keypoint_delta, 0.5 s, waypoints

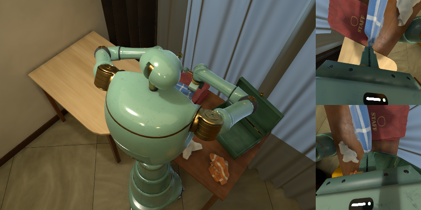R 226 1223 889, -7 98 17, 49 -12 86, 2. L 43 1226 989, 19 98 3, -47 12 -88, 2. Base. Camera 1615, 1 84 54, 100 -2 0

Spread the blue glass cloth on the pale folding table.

R542475488514497523510494515 L537473489511498526506495518 B500500500
